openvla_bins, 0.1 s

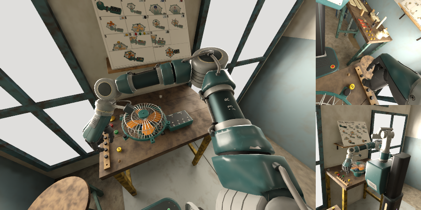R -203 156 414, 1 75 66, -54 57 -63, 15, tips 15 25 125, 15 67 126, 6 44 75, -10 41 66, -21 39 60. Base. Head -21 43. Camera 498, -2 -75 -66

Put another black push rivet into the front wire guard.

122 133 131 128 151 148 40 128 128 128 128 128 128 128 128 128 128 128 128 128 128 128 128 128 128 128 128
